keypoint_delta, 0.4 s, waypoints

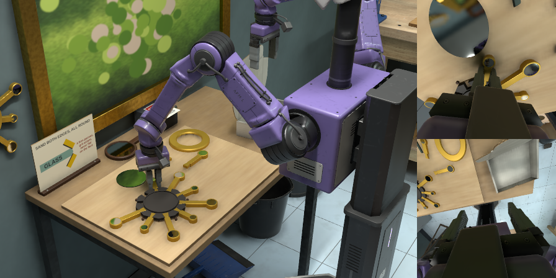R 171 701 1648, 0 100 0, 62 0 78, 94. L -173 1008 1400, 0 100 0, 95 0 30, 15. Base. Camera 1035, 0 52 86, 100 1 0

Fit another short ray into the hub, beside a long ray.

R500500500 L500500500514500504485500496 B500500500
